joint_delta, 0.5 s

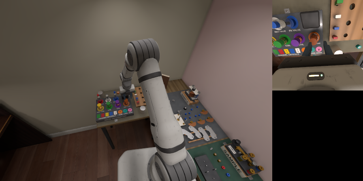R joints -16 42 102 0 35 8, 582 147 834, 0 0 -100, 13 -99 0, 40. Torso joints 496. Base. Camera 3 142 1528, 68 -8 -73, -11 -99 0

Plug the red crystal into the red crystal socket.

R585525525499451416500 B500500500
